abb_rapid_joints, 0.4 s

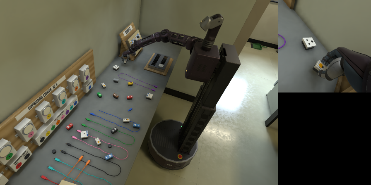R joints 82 36 -120 52 97 -23 16, 656 -281 58, 0 0 -100, 100 9 0, 17, tips 13 25 105, 20 55 105, 5 55 105, -8 35 47, -18 35 43. Torso joints 741. Base. Camera 291 1089 1026, 10 -71 -70, -97 -23 10
MoveAbsJ [82.4,36.0,-120.2,51.6,97.1,-23.0,15.5], vmax, fine, tool0;
g_MoveTo 17.4;
Set_thumb [12.6,24.8,104.6];
Set_index [20.0,54.8,105.2];
Set_middle [5.1,54.8,105.3];
Set_ring [-8.3,34.8,47.3];
Set_little [-18.2,34.8,43.0];
Set_torso [741.2];
Set_base [0.0,0.0,0.0];

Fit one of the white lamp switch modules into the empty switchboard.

MoveAbsJ [90.8,39.9,-120.9,60.1,93.1,-28.8,20.7], vmax, fine, tool0;
g_MoveTo 2.9;
Set_thumb [14.2,37.0,100.5];
Set_index [18.8,48.4,103.3];
Set_middle [5.4,48.3,103.1];
Set_ring [-8.9,35.4,46.8];
Set_little [-17.9,34.8,42.9];
Set_base [0.0,0.1,0.0];
